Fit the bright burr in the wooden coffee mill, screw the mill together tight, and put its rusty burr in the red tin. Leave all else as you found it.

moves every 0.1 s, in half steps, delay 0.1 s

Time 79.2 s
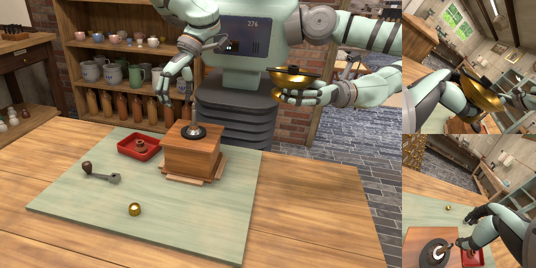C530 R484574405508599488421499438040t512513604i520565606m505566605e445494463 L545557399407497537537500593048t513489604i517432605m503426605e657547440

R417576473502460504500 L407492525
R417574473502460504500 L407492525497500499500
R417574473502460504500 L407492525
R417574473502460504500 L404494524t501479497m498511498
R419572474502462504500 L404492524
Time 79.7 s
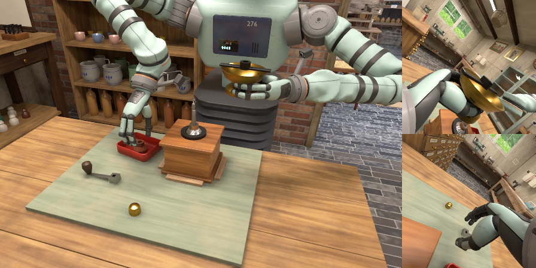C530 R461595397508600494450499413040t512513604i520565606m505566606e429509467 L519556405407497537537501593048t513489604i517432605m503426605e638571431

R425566476502466504500 L406494523499498498500
R441552481501472502500 L409500524e401550483
R460536487501480502500 L417508522497500499500e411540489
R479518495498490501500 L449530515e445536508
L483554506e484530522
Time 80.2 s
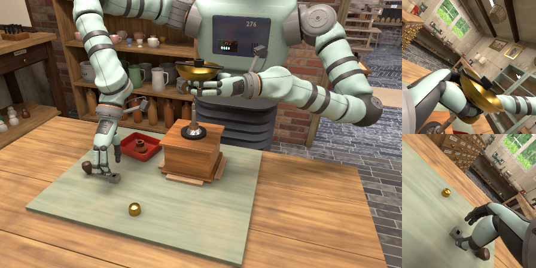C530 R446608392507600498471500404040t512513604i520565606m505566606e425518469 L497560410407499537537501593048t512490604i517432605m503427605e615586428

R503496501 L499562503e501524524
L504558503e504520521
L503548501e505514513
L501536502
L501516502
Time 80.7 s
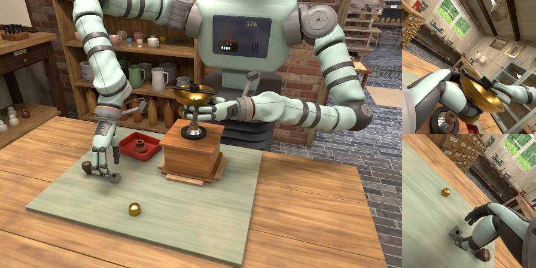C530 R447608392507600497471499404040t512513604i520565606m505566606e425519469 L497575410407499537537502593048t512490604i517432605m503427605e615591434

hold
L502496504
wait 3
R504496503 L503496501
R505496502
hold
